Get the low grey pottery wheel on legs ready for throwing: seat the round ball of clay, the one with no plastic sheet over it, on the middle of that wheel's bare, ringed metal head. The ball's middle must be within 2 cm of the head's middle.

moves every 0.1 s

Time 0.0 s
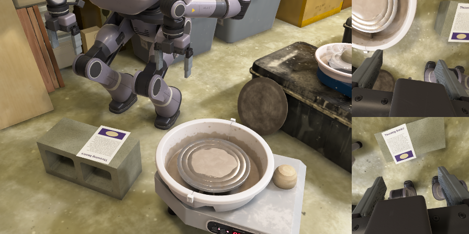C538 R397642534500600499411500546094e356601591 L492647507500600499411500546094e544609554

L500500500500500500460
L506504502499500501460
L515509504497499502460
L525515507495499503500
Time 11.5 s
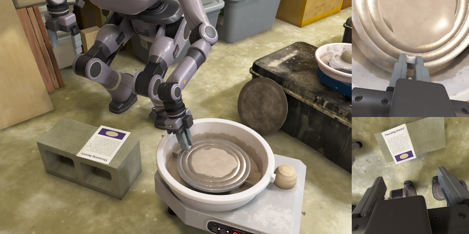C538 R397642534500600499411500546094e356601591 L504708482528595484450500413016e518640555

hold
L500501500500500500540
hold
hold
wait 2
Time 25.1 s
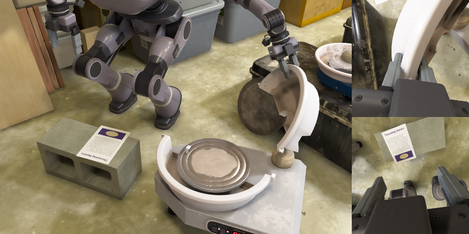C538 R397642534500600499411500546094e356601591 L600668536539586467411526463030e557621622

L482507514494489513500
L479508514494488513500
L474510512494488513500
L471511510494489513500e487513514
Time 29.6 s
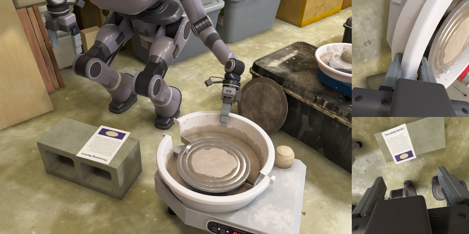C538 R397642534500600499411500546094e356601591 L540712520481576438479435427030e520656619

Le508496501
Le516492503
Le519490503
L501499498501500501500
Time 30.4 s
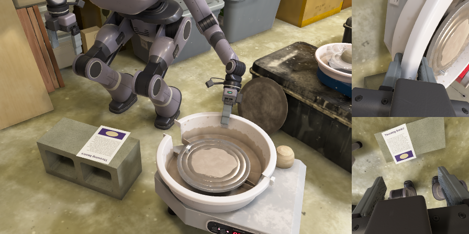C538 R397642534500600499411500546094e356601591 L540711517481576438481435426030e526654618

L499500493501498500500
L495500494501496500500
L491500495501495501500
L486499494501494501500
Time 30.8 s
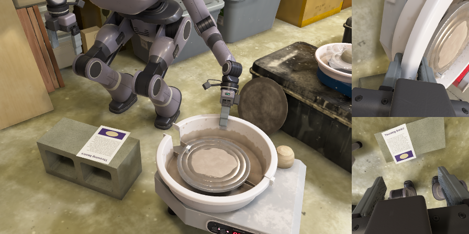C538 R397642534500600499411500546094e356601591 L538711514485576437485435425030e524655617

L483498492501493500500
L480499491500492500500
L481499491500491501500
L483500492499492500500
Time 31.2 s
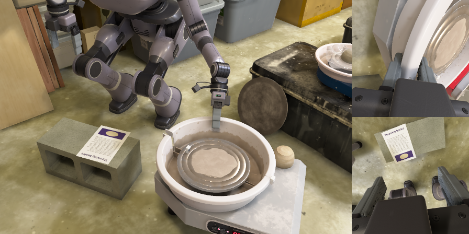C538 R397642534500600499411500546094e356601591 L530711511493577436495436423030e516659615

L485502494498492499500
L489503496498494499500
L492503498498495498500
L496501499498497498500
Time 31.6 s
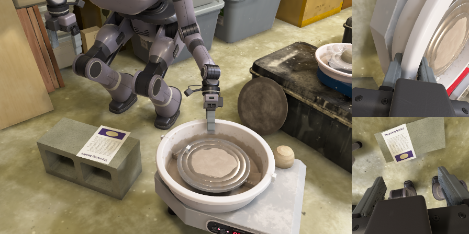C538 R397642534500600499411500546094e356601591 L526713510501576435500435424030e507661615

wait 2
L500499499498500499500
hold
L500499499499500499524
hold
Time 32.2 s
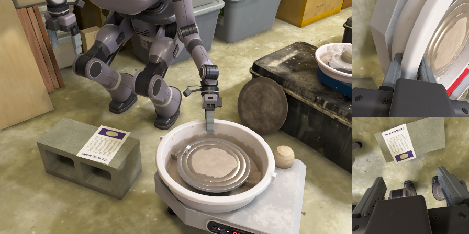C538 R397642534500600499411500546094e356601591 L526713510501576435501435424030e505662615

hold
hold
hold
L500501501
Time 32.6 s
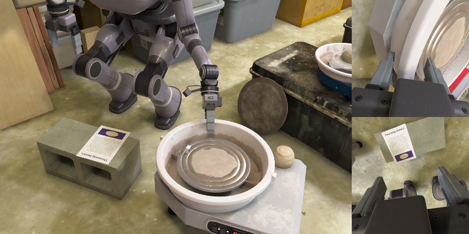C538 R397642534500600499411500546094e356601591 L526712509501575434500434425054e505662615

L500495506e508497508
L500485513e515493518
L500473518e513492523
L499464520
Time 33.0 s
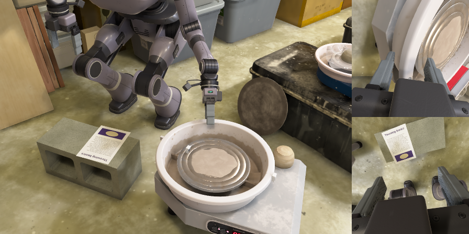C538 R397642534500600499411500546094e356601591 L526706514502575434500434425054e509660621

L496464513502501498485
L492472501504503495500
L487483489507504492500
L482494482510505489500
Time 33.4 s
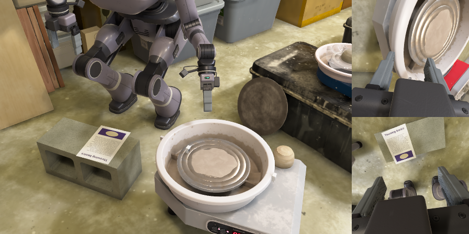C538 R397642534500600499411500546094e356601591 L522695515504579438493439421052e510660621

L480500478511506487500
L480502477511507487500
L480502477511507487500e500503458
L480501477512507487500e498500456
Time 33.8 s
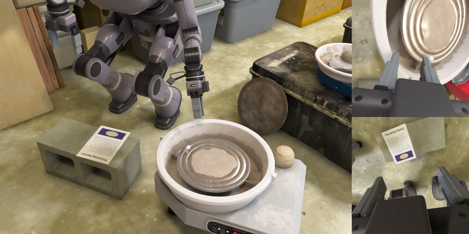C538 R397642534500600499411500546094e356601591 L514695506515586451476455414039e509662604

L480501477512507487500e494498455
L480500477511506487500e490496456
L480501478511506487500
L480500477511507487500
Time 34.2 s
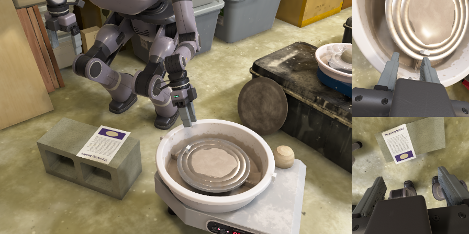C538 R397642534500600499411500546094e356601591 L506695496528589464461476411039e506660586

L481501477511507488500
L483503478510506488500
L488506482508505490500
L495509487505503494500
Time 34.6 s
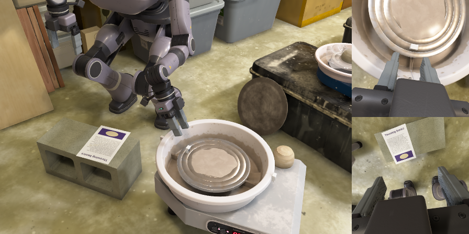C538 R397642534500600499411500546094e356601591 L499696487540588475451497413039e499656570

L500509492
L501505497501501500500
hold
L500500500500500500500
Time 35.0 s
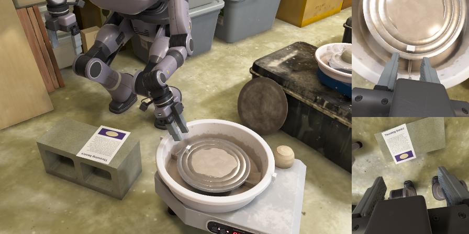C538 R397642534500600499411500546094e356601591 L500699485542588476450500413039e498655568

hold
hold
L502505498
L505511497500499500500
L507516495500498500500
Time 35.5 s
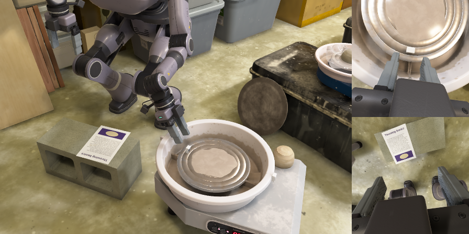C538 R397642534500600499411500546094e356601591 L501702484542588477451500413039e498654567

L508519494500498500500
L508517494
L507514496500499500500
L504507498
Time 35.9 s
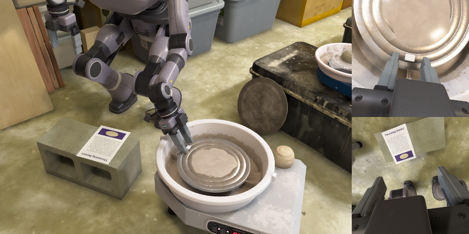C538 R397642534500600499411500546094e356601591 L504708482542588478453500412039e497653565

hold
L500500500
L500500500500500500461
hold
hold
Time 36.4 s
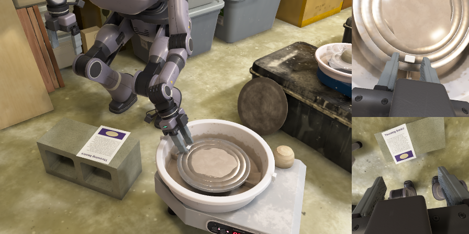C538 R397642534500600499411500546094e356601591 L504708482542588478453500412039e497653565

hold
hold
hold
L499499500
L498492501498500501500
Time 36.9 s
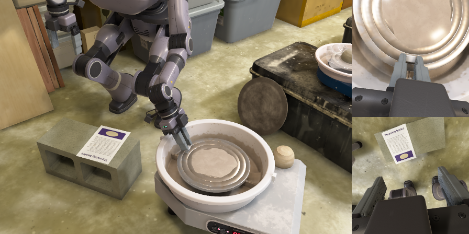C538 R397642534500600499411500546094e356601591 L504708482542588478453500412016e497653565

L495484503496500502500
L490476506493499504500
L484473509490499506500
L479478513487499507500e506513528
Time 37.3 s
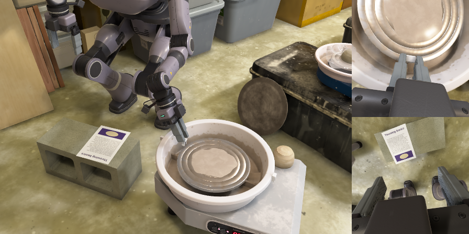C538 R397642534500600499411500546094e356601591 L501701484539587471454491412016e499656571

L475486516485500508500
L473493517484500509500
L473496517484499509500
L476500516486499508500
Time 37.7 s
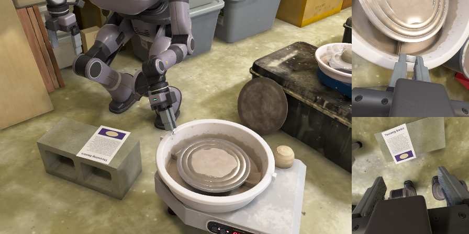C538 R397642534500600499411500546094e356601591 L489695491528582450457464417016e499662586

L478503514488500507500
L484507511491500504500
L489508508495500502500
L494506505498500501500
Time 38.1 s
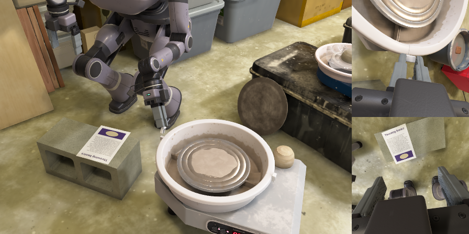C538 R397642534500600499411500546094e356601591 L482697496523576440460451423016e497664596

hold
hold
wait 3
L501500499
hold
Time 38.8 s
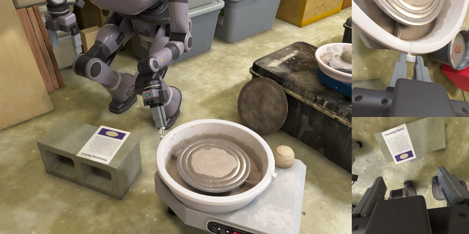C538 R397642534500600499411500546094e356601591 L482698496523576439460450423016e497664596

hold
hold
L501504500
L501507500
L501507499
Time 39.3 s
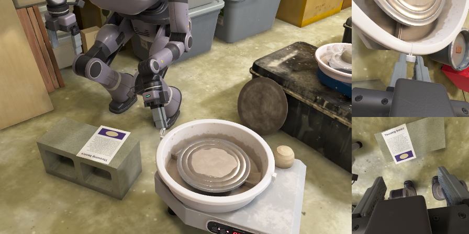C538 R397642534500600499411500546094e356601591 L482699496523576439460450423016e497664596

L499504497
L497502495
L496500494501500500500
L497500494506500497500
